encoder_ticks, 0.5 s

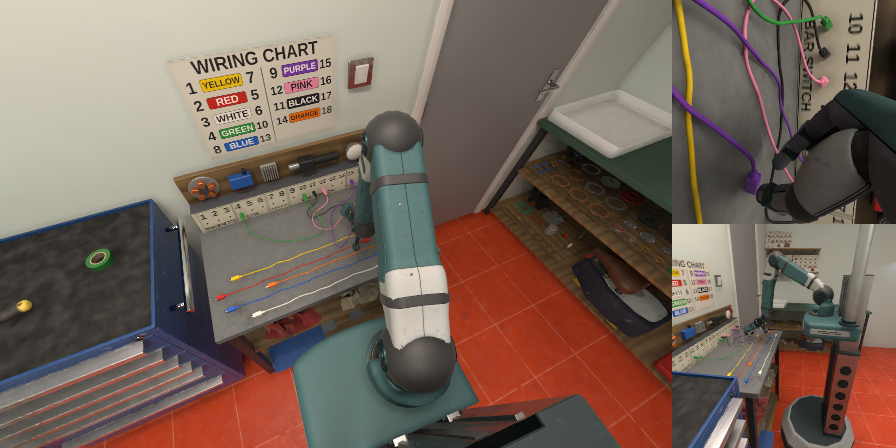R joints 12 52 121 -46 -56, 585 -131 37, 33 -58 -74, 87 49 0, 7, tips 15 31 124, 16 63 126, 7 42 70. Torso joints 705. Base. Camera 10 149 828, 57 -19 -80, -32 -95 0
2184,2636,3426,1519,1409,7,15,31,124,16,63,126,7,42,70,705,0,0,2048

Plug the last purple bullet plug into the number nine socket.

2192,2675,3408,1488,1391,7,15,30,124,15,63,126,6,43,73,705,0,0,2048
